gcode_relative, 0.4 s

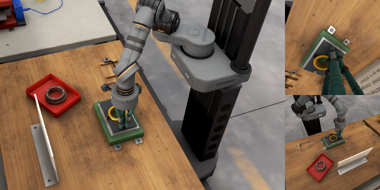R 480 202 68, 0 0 -100, 17 99 0, 13. Base. Camera 820 1041 1209, -30 -61 -73, -92 38 6

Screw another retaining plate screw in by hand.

G91 G1 X-0.6 Y-0.3 Z-0.1 A0.0 B0.0 C-17.5 S7.4
